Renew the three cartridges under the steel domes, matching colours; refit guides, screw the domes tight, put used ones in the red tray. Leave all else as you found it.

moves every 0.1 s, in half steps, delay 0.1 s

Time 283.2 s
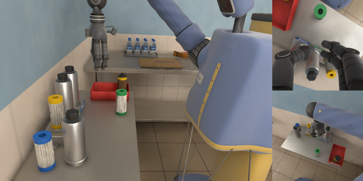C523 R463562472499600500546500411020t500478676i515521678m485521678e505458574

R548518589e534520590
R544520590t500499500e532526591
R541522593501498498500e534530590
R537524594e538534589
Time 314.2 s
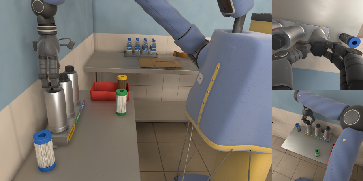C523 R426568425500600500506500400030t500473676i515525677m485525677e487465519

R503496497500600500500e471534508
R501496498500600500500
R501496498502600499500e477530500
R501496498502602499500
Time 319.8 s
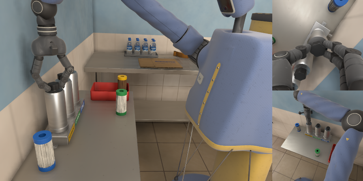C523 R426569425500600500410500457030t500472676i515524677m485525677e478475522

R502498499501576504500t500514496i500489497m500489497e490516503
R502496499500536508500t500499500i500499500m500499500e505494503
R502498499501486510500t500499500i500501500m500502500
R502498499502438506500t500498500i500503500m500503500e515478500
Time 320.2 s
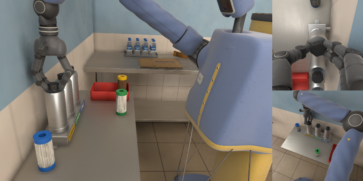C523 R426569425496600500400496499032t500470676i515525678m485525678e477478523

R502498499504410501500t500497500i500504500m500504500
R503496497504402501500t500495500i500506500m500506500e518476489
R503498497504400501500i500506500m500505500
R502496499504400501500t500498500m500504500e518476489
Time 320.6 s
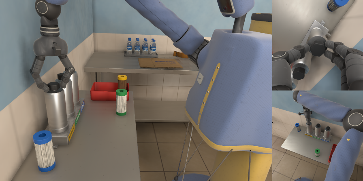C523 R426569425495600500428496430044t500465677i515531678m485531678e482471522

R502498499504402501500
R502496499504402501500e521474486
R504498499506402500500
R503496497506400500500e524472481
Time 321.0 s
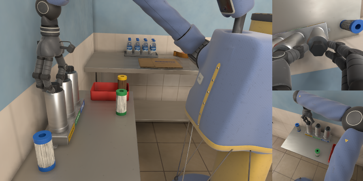C523 R426569425495600500485499401046t500465677i515533678m485533678e486466521

R503498497504398501500
R501496498504398501500e525472483
R502498499506398500500
R501496498504398501500e529472476
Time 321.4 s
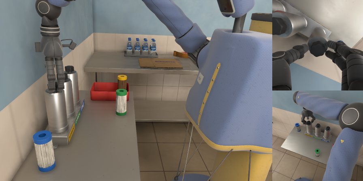C523 R426569425495600500559503419046t500465677i515534678m485533678e492459517

R501498498504396499500
R502496499504398501500
R502498499504398501500e532474473
R502498499504396501500
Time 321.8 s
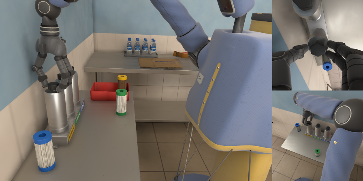C523 R426569425495600500599505484046t500465677i515534678m485533678e499453513

R503496497504396501500
R503498497504396501500
R502498499504408499500t500505500i500495500m500495500
R500498500503446495500t500512500i500488500m500488500
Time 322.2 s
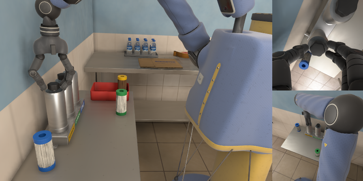C523 R426569425495600500581504558046t500465677i515533678m485533678e506447507

R499496498500482492500t500505500i500497500m500497500
R501498498500498494500t500507498i500496499m500496499
Rt500515494i500490496m500490496
Rt500525489i500481493m500481493
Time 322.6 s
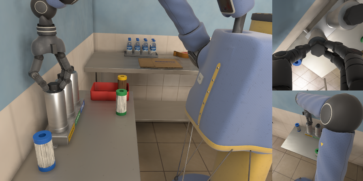C523 R426569425500600500571500570033t500471676i515527678m485527678e507447504

Rt500526489
R504496499500510500500t500528489i500480493m500480493
R504496499500548500500
R504496501500586500500t500527489
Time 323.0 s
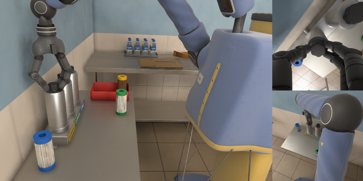C523 R426569425500600500576500565030t500472676i515525677m485525677e507447504

R504496501500602500500
R504496499500606500500
R504496499502606499500
R506496498502604499500e462534514
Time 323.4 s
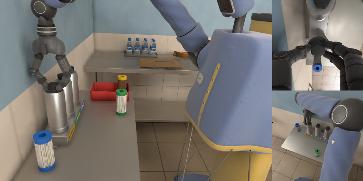C523 R426569425500600500600500496030t500472676i515525677m485525677e499453511

R506496498500604500500
R504496499500604500500
R503496497502606499500e467536509
R503496497502606499500
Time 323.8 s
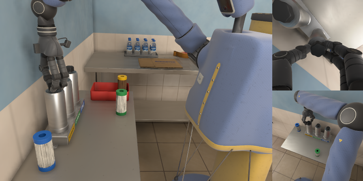C523 R426569425500600500560500420030t500472676i515525677m485525677e490461516

R503496497500604500500
R503496497500602500500e471534510
R503496497502602499500
R503496497502600499500e480528501
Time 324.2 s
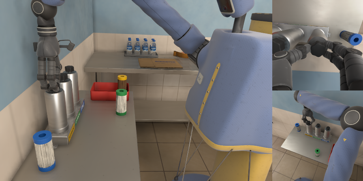C523 R426569425500600500496500400030t500472676i515525677m485525677e485467519

R501496498500590500500e499502496
R501496498501580502500e513482488
R501496498502574501500e517480485
R501496498500572500500e508492490
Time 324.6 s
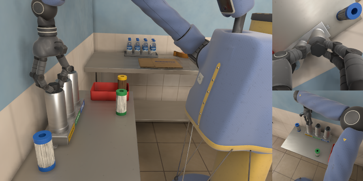C523 R426569425500600500436500423030t500472676i515525677m485525677e485467519

R501496498500574500500
R500496500500568500500
R500496500500542500500
R500496500
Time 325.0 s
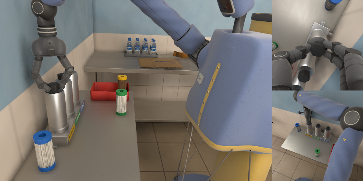C523 R426569425500600500407500464029t500472676i515523677m485525677e484469519

hold
hold
R502498499500500500500
hold
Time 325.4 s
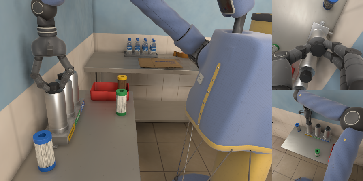C523 R426569425500600500407500464029t500472676i515523677m485525677e484469519

hold
hold
R502496499500500500500t500522492i500486496m500483495
R501496502500498500500t500509498i500495499m500493499
Rt500499500i500501500m500501500
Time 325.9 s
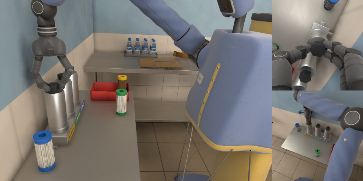C523 R426569425500600500407500462030t500472676i515524677m485525677e484469520

R500494500t500498500i500502500m500502500
R500478500t500497499i500503499m500503499e515482486
R505462503t500497500i500503500m500504500e533462483
R515456517501508502500t500498500i500503500e528466505
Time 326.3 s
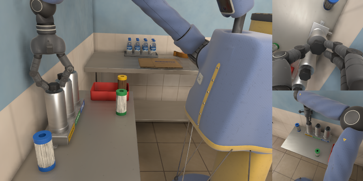C523 R426567425500600500407500463036t500468676i515526677m485528677e485467519

R522466536501520502500i500504500m500503500e513482534
R520478561500528500500t500499500i500504500m500503500
R516488578500530500500t500497501i500505501m500504501
R504494586500532500500i500504501
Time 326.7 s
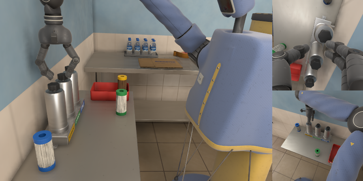C523 R430560435499600500402499478042t500467676i515531677m485532677e490461527

R491496583501532498500e500508562
R482500565501528498500t500499500e500506541
R481500546502522499500
R488498524
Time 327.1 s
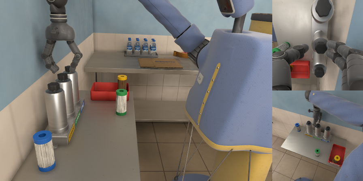C523 R427560452500600499400500500047t500464677i515534678m485534678e490462542

R496498507
hold
hold
R499518496
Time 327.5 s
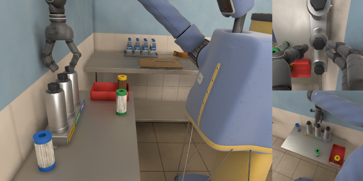C523 R426561454500600500400500503047t500464677i515534678m485534678e490463544

R497538495
R497538497
R501524498t500505500i500496500m500495500
R503510497t500512500i500488500m500488500
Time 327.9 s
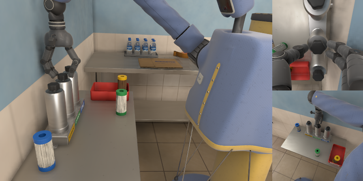C523 R425568454500600500400500503047t500464677i515534678m485534678e487466544

Rt500512500
Rt500507498i500494499m500494499
R502498499t500515494i500491497m500489496
Rt500525489i500483493m500482492
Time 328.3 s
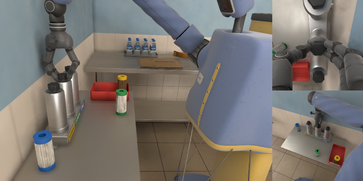C523 R425569454500600500400500503032t500471677i515526678m485526679e486467544

Rt500526488i500482493m500481492
Rt500526488i500482493
R501496498500490500500t500529488i500480493m500478492
R500496500500476500500e504492493
R500496500500456500500
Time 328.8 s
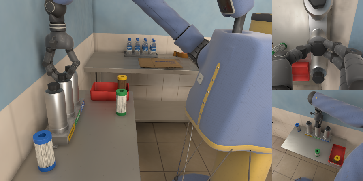C523 R425569454500600500400500500029t500473676i515525677m485525677e486467544

R502496499500444500500
R501496498500448500500
R501496498500456500500e510488489
R501496498500462500500
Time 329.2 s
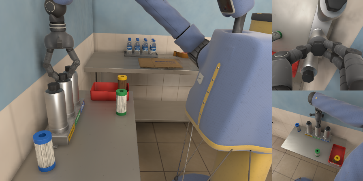C523 R425569454500600500406500466029t500473676i515525677m485525677e488464543

R501496498500466500500
R501496498500466500500
R501496498501466502500
R501496498501452502500e511486487
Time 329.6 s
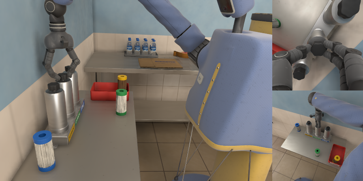C523 R425569454500600500418500443029t500473676i515525677m485525677e490462542

R501496498500424500500
R501496498500406500500e521474478
R501496498500400500500
R501496496500396500500e524472473
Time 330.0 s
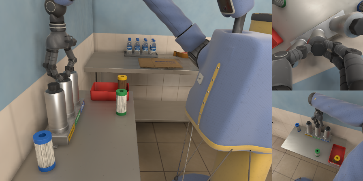C523 R425569454500600500466500406029t500473676i515525677m485525677e496456538

R503496495500396500500
R503496495500396500500e526472473
R503496495500396500500
R503496497500394500500e527474470
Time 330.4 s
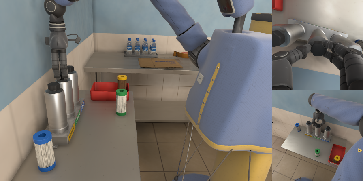C523 R425569454500600500533500406029t500473676i515525677m485525677e500451534

R505496497500392500500
R505496497500392500500e531476467
R505496497498392501500
R505496497500392500500
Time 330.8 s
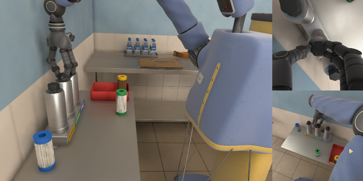C523 R424569454500600500591500459029t500473676i515525677m485525677e507445527

R505496497500398500500e516488473
R505496497500402500500e505496488
R506496498500404500500e498502499
R506496498500406500500e494504500
